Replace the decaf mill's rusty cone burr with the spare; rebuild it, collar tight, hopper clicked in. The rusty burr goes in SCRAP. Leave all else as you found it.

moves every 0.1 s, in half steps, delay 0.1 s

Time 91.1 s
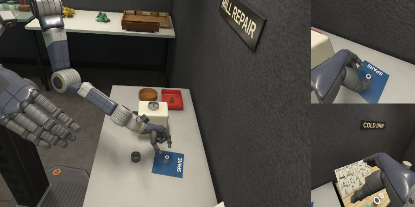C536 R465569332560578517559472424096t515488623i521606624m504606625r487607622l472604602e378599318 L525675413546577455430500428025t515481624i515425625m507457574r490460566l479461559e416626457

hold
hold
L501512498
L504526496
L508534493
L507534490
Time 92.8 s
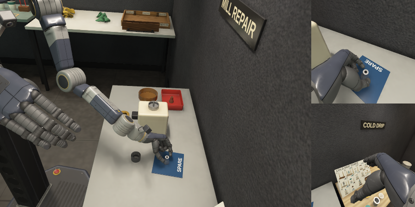C536 R465569332560578517559472424096t515488623i521606624m504606625r487607622l472604602e378599318 L528685411546577455430500428018t515477624i515430625m507457574r490460566l479461559e422623455

Li500505500
Lt500496500i500505500
Lt500496500i501505500
Lt500496500i501505500
Lt500496500i501505500
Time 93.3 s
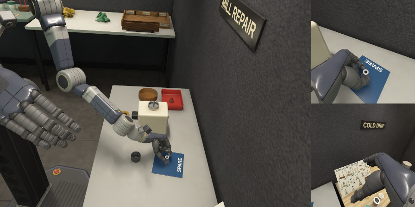C536 R465569332560578517559472424096t515488623i521606624m504606625r487607622l472604602e378599318 L528685411546577455430500428008t515471624i516438626m507457574r490460566l479461559e422623455

Lt500496500i500505500
Lt500499500i500502500
Lt501495498i501507497r500500499
Lt501489496i502512495m500500497r500500497l501499498
Lt501486496i502514495
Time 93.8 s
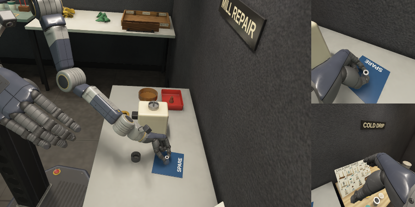C536 R465569332560578517559472424096t515488623i521606624m504606625r487607622l472604602e378599318 L528685411546577455430500428005t515469624i516442625m507457574r490460566l479461559e422623455

Lt501486496i502512496m500500497r500500497l501500497
Lm500500497r500500497l500500498
Lm500500497r500500497l500500498
Li502513495m500500497r500500497l500500498
L499494502
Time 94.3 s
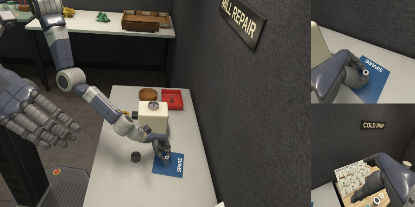C536 R465569332560578517559472424096t515488623i521606624m504606625r487607622l472604602e378599318 L528685411546577455430500428004t515468624i516442625m507456568r490460561l479460555e422623455

L498476504m500500497r500500497l500499498
L496452507
L493426514i502512496m500500497r499499498l500499498
L491408522
L489398528500498500500e471510504
